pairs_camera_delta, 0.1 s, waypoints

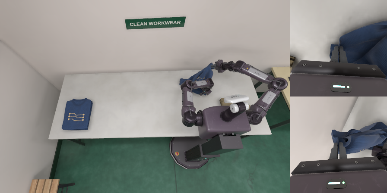R 654 -296 1475, -35 -19 92, 44 83 34, 4. L 662 -41 1693, 20 30 93, -61 -70 36, 3. Base. Camera 1554, -4 -44 -90

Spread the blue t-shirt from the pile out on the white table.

R: position x=+28 y=+18 z=+28 rotation rx=-1.4 ry=+3.6 rz=+2.1 grip=-4 | L: position x=-12 y=+2 z=-16 rotation rx=+0.0 ry=+1.1 rz=+5.7 grip=+1 | base forward=+0 left=+0 turn_left=+0.0
